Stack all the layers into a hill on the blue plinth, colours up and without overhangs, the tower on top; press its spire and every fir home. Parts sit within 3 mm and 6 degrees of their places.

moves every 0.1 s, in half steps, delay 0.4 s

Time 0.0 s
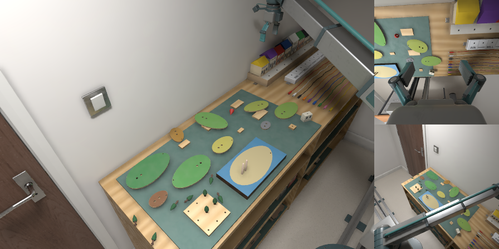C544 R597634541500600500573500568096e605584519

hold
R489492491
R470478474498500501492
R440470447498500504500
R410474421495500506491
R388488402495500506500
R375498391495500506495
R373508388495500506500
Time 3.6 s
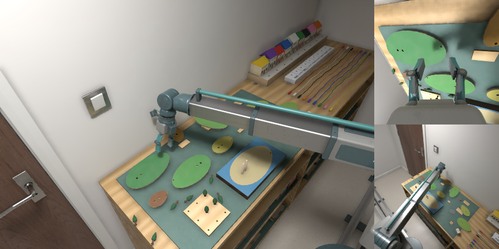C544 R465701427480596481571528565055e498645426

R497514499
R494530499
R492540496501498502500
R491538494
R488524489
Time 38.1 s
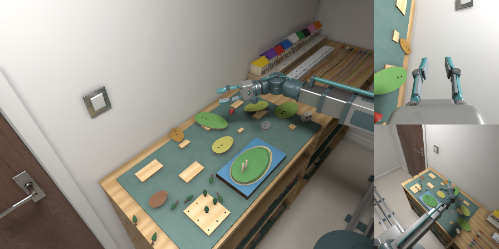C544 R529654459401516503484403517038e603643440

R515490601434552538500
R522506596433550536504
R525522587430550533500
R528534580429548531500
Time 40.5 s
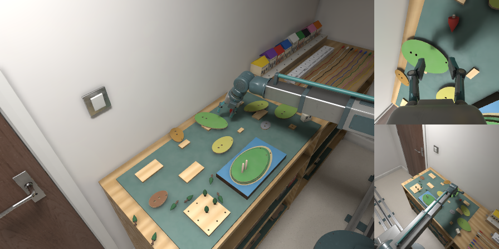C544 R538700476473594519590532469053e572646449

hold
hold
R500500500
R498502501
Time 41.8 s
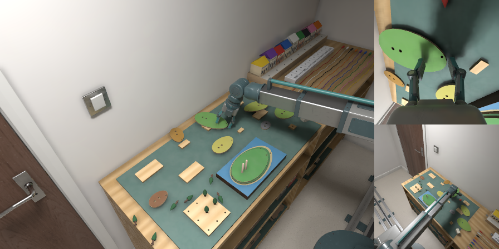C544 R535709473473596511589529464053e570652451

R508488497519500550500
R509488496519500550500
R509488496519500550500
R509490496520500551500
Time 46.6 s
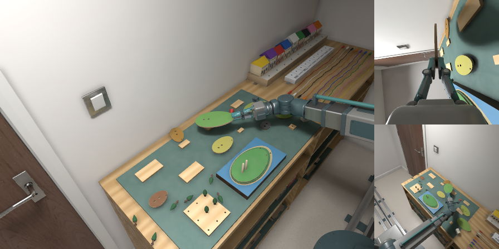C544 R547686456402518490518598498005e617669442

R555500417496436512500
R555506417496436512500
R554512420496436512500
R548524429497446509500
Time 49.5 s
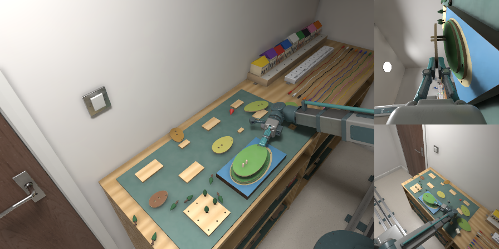C544 R569697421446506416504600505005e615684451

hold
R500500500500500500510
R500500500500500500507
hold
hold
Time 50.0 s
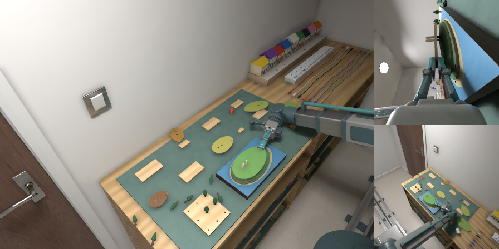C544 R569699421446509416505600507005e614685450

R500496500502500499503
R500492500510500493500
R501488502520500487506
R501488502533500480500
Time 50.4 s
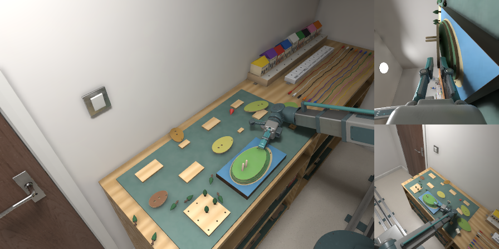C544 R569700421446509416505600507013e614685450

R501494502541500475503
R503496501544500472500
R502500499546500471500
R499504498546500471500
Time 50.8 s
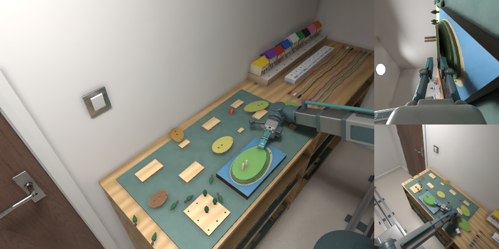C544 R569699421446515417508599512019e614682450

R498506497547500470500
R498506497547500470500
R498506497546500471503
R501506502538500474500
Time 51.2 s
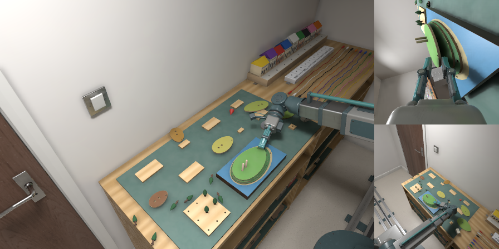C544 R569698421451543424523590536022e613668446

R504504507530500480500
hold
R503500505508500494500
hold
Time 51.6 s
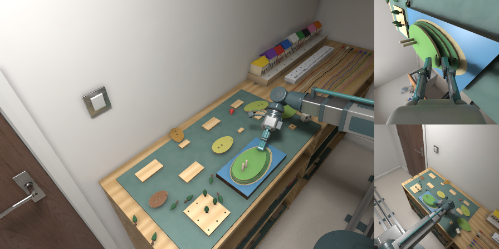C544 R569699421463572442539569561025e607654435

hold
hold
hold
hold
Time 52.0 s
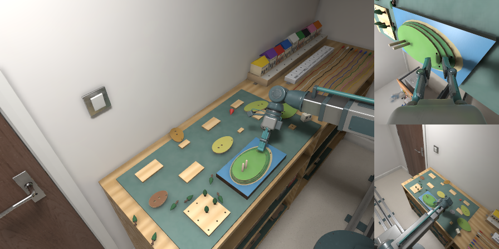C544 R570700422468581450544559568025e606651433

R507478510500504500500
R516458523501510497513
R531448549501532487500
R544456569501554477526
R555468588503570472500
R561480597503576469529
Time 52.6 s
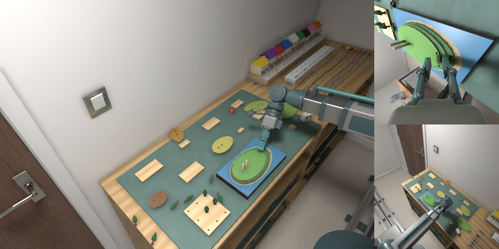C544 R571697423467581451546559567025e607648434

R565490603504578466500
R566496605504580466515
R567502607504580466500
R569506605504580466518
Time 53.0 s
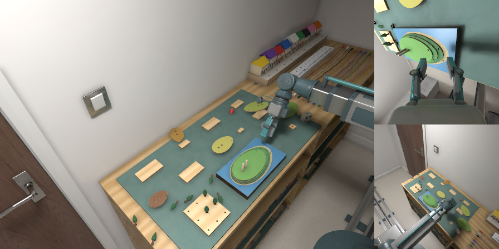C544 R579690437465586464574549546059e616640438

R570512607504580466500
R571516609505580465517
R571524609505580465500
R571530609505580465500
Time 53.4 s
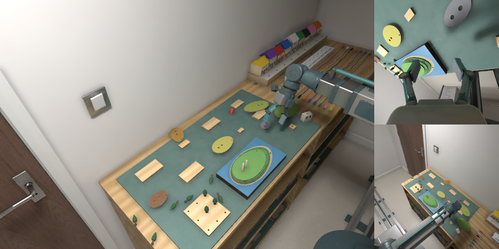C544 R591690454470593481595532506079e623637445

R570542607504580466500
R568554601505576468500
R556568583502558474500
R539570558503538483500
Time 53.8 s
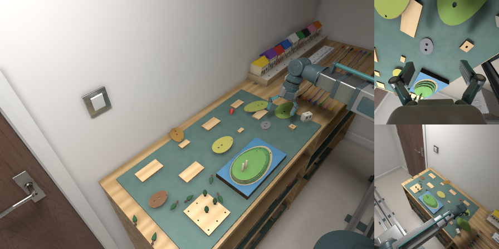C544 R603693473483598494591513461096e626638455

R521554531502520492500
R509528513502508496500
hold
hold
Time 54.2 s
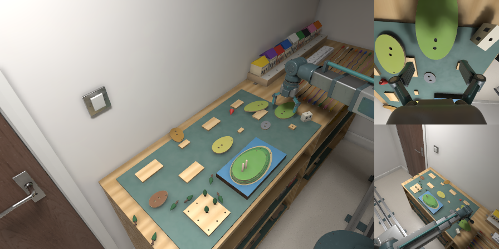C544 R613702487497600499573501432096e627643464

hold
R498518501
R499534503502500499500
R499544503
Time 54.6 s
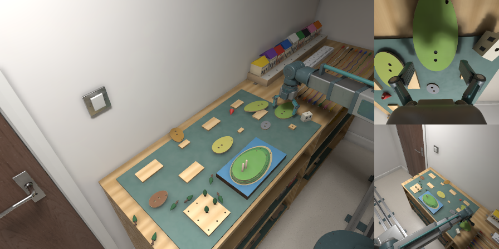C544 R614707489499600500569500428096e627648468

R501540502
R500524500
hold
hold
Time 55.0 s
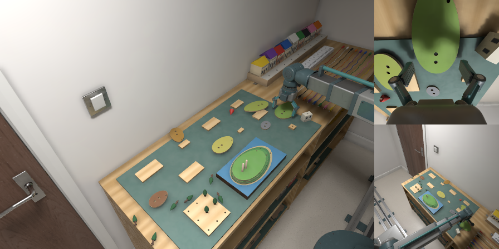C544 R614712490500600500569500428096e626652468

R500502500500500500485
hold
hold
hold
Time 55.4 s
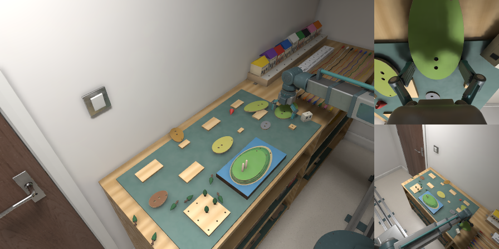C544 R614715490500600501569500428096e626655468

hold
hold
hold
hold
R500474500
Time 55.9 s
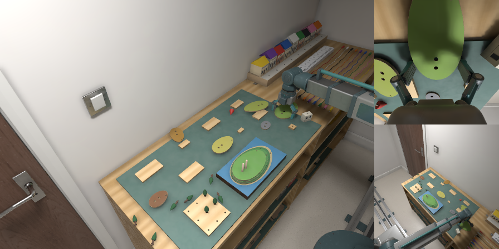C544 R614715490500600501569500428092e626655468

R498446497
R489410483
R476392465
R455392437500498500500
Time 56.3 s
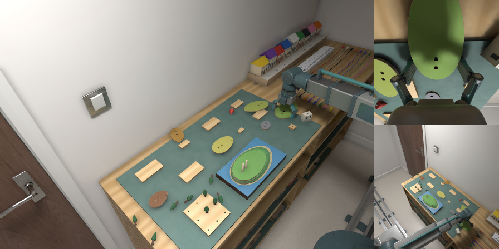C544 R614715490500600501569500428092e626654468

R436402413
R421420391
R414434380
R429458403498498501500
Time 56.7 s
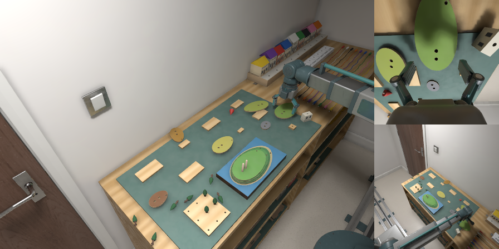C544 R613702488500600501569500428093e625644466

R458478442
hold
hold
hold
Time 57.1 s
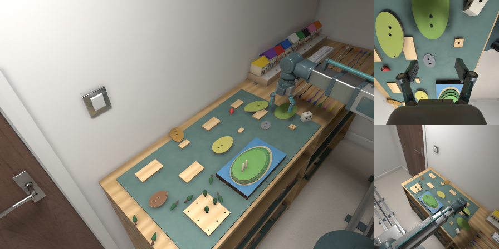C544 R599686469500600501570501429081e613630447

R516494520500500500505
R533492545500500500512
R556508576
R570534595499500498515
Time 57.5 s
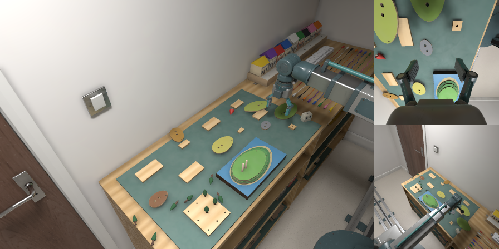C544 R596685464500600500570500429081e612630445

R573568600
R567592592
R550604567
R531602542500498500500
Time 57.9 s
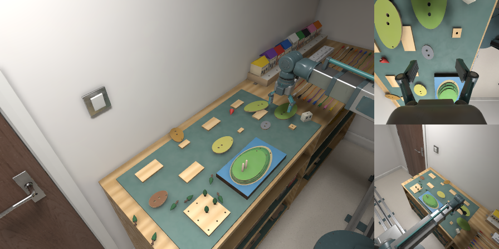C544 R602685472500600500570500429091e618630454

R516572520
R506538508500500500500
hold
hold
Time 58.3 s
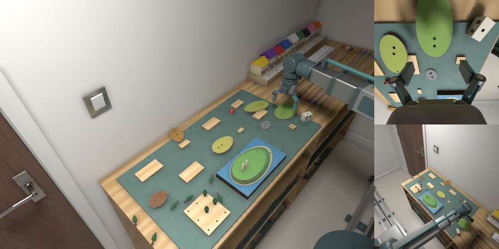C544 R612700486500600499570499429096e625644466

hold
R500518500
R501536502501500502500
R501546502
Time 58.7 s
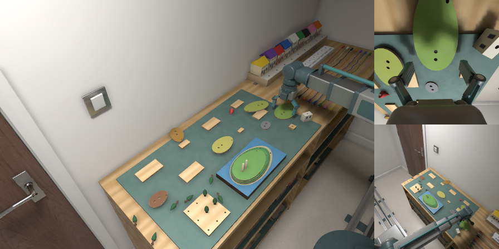C544 R614707488500600499571499429096e626648467

R501540502
R501526502
hold
R500504500
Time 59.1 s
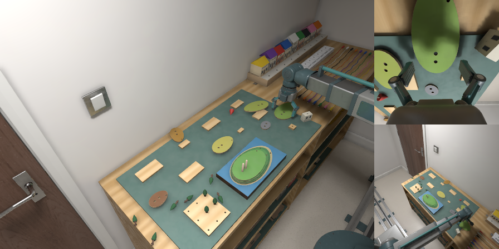C544 R614712488500600500571500429096e626652467

hold
R502500499500500500485
hold
R500500500
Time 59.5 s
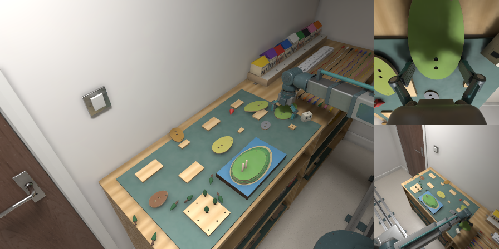C544 R614715488499600500571500429096e626655467

hold
hold
hold
hold
hold
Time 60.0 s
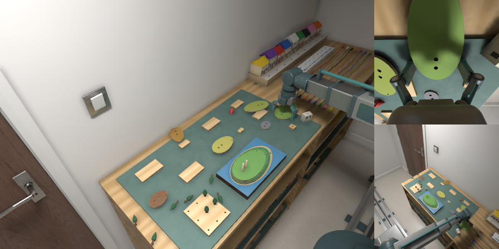C544 R614715488499600500571500429092e626655467

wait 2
R500476500
R498448497
R490412485
R478392467
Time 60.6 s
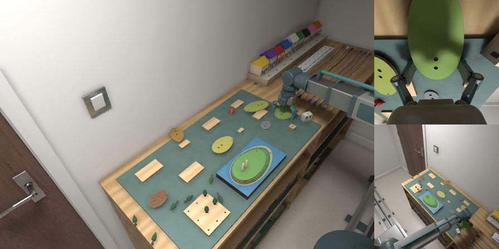C544 R614715488499600500570500429092e626655467

R456390438
R436400413
R423418393
R416436383
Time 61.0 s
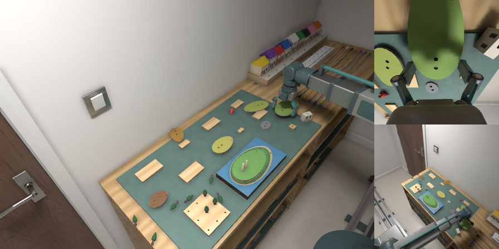C544 R613705487499600500571500429092e626649466

R412450378500498500500
R409460376
R406470373
R406476373
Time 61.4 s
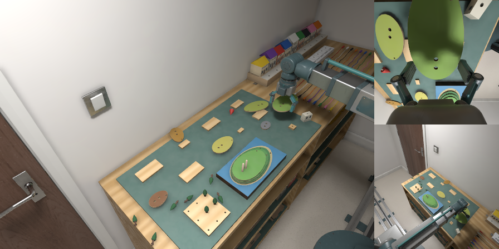C544 R600687470500600500571500429092e616632450

R407484370
R407488370498498501500
R407494370
R405498371
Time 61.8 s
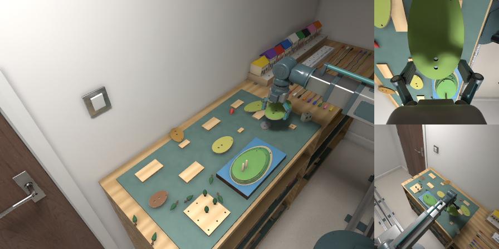C544 R584681449500600501571501430092e603627432

R405504371
R405512371
R406522373498498501500
R411532379
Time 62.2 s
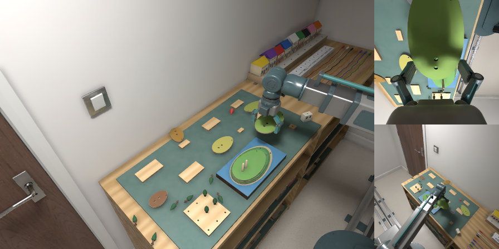C544 R571680430500600501572500430092e593626418

R428542401
R448546427
R470536460
hold
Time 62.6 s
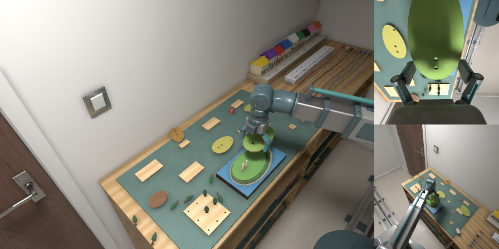C544 R553683405500600501572500431092e576628396

hold
hold
hold
R501506502
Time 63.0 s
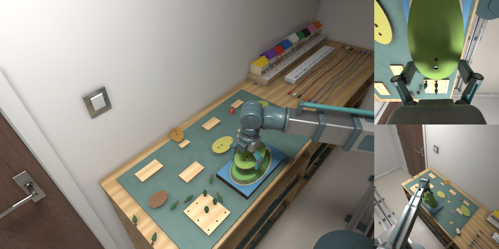C544 R546689396500600500572500431092e570633389

R501514502
R501518502
R501520502
R501524502
R500528500
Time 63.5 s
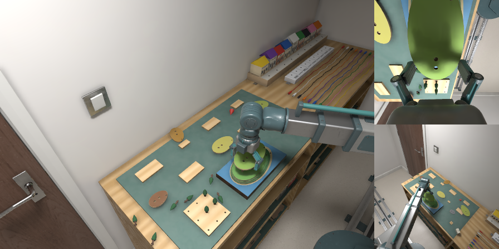C544 R546690396499600500572500431092e570633389

R500536500
R500544500
R500548500
R500546500
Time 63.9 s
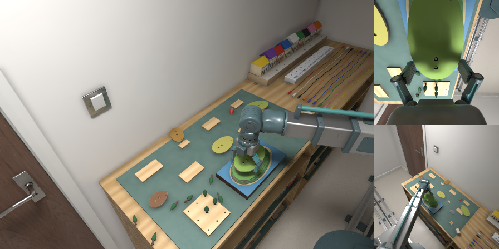C544 R546694396499600500572500431092e570637389

R500532500
R500516500
hold
hold
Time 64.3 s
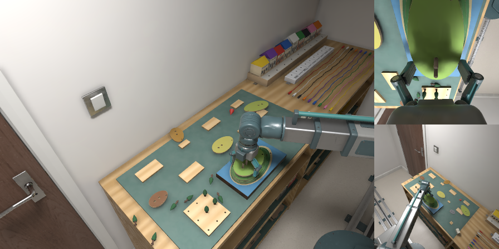C544 R546701396499600500572500431092e570642389

R500500500500500500510
hold
hold
hold
hold
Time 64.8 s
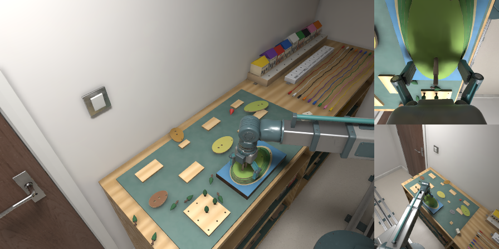C544 R546704396499600500572500431092e570646389

hold
R501472502
R505446511500502500500
R518430548499508498500
R533432591498514497500
R544448629497520495500
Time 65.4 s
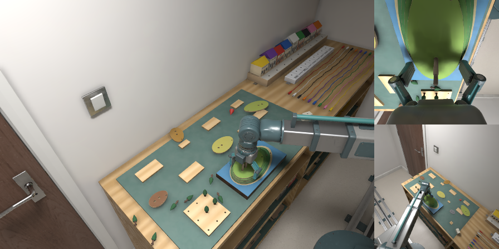C544 R546704396499600500572500431096e570645389

R552464648497520495500
R555476656497520495500
R557486659497520495500
R556492660497520495500
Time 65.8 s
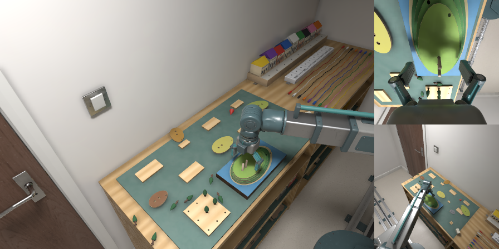C544 R548694403500600499570500428096e572637395

R556498660497520495500
R557502659498518494500
R557506659499518496500
R557510659499518496500
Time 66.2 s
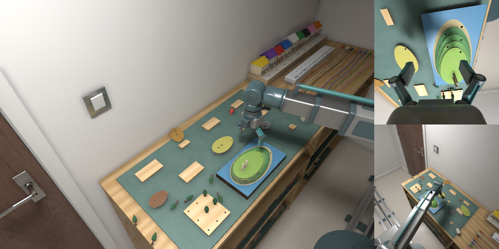C544 R557689428502600496561496421096e578633418

R556514660497520495500
R556520660497518495500
R555526659497518495500
R555538656499518496500
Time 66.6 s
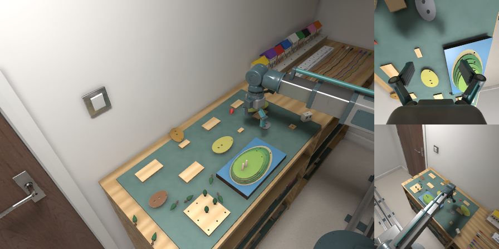C544 R568689459505600494550492414096e586633449

R552548648499518496500
R543560621499514496500
R530564586
R517548546
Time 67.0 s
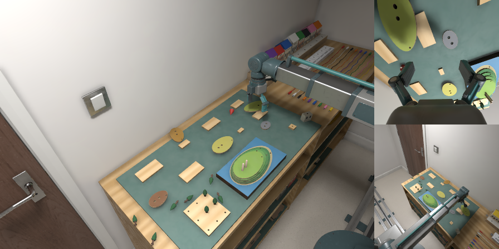C544 R578692486506599490540489409096e591637476

hold
hold
R500500500
hold
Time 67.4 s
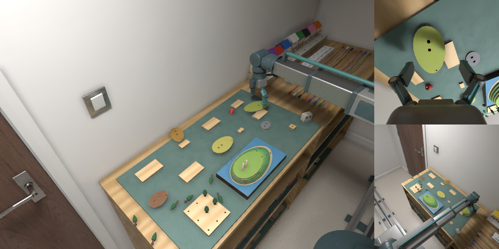C544 R585702506507599489533487406096e595646492

hold
R497520499498500501500
R496538501
R497548499
R499542498
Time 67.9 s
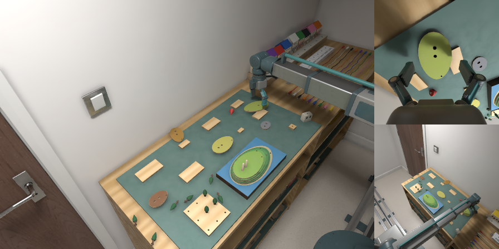C544 R586704507508599489533488406096e595647493

R501526497
hold
hold
hold
